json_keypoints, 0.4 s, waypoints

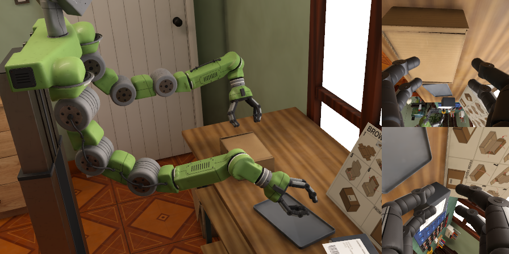R 749 -370 919, 80 -23 -56, 60 21 77, 30, tips 18 -23 146, 18 23 147, -18 23 147, -18 -23 147. L 678 209 927, 10 -49 -87, 99 17 3, 75, tips 18 46 147, 18 -45 147, -18 -45 147, -18 45 146. Base. Camera 341 -1528 1842, 5 88 -46, 99 -10 -8
{"right": {"points": [653.1, -342.7, 985.7, 733.9, -375.7, 899.7, 763.7, -365.1, 938.0], "thumb": [18.4, -22.9, 146.4], "index": [18.4, 22.8, 146.7], "middle": [-18.4, 22.7, 146.5], "ring": [-18.4, -22.7, 146.6]}, "left": {"points": [665.1, 267.7, 1031.0, 724.5, 217.2, 928.2, 630.9, 201.3, 925.8], "thumb": [18.5, 45.7, 146.6], "index": [18.4, -45.3, 146.5], "middle": [-18.4, -45.2, 146.8], "ring": [-18.4, 45.3, 146.4]}, "base": [0.0, 0.0, 0.000]}

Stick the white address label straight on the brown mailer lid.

{"right": {"points": [625.9, -489.0, 953.9, 716.5, -512.7, 874.9, 740.7, -512.3, 918.0], "index": [18.4, 21.3, 146.2], "middle": [-18.4, 21.2, 146.0], "ring": [-18.4, -21.2, 146.1]}, "left": {"points": [664.9, 267.2, 1031.3, 724.5, 216.7, 928.5, 630.3, 200.8, 926.1], "thumb": [18.5, 46.1, 146.7], "index": [18.4, -45.7, 146.5], "middle": [-18.4, -45.5, 146.8], "ring": [-18.4, 45.7, 146.4]}, "base": [0.1, 0.1, 0.000]}
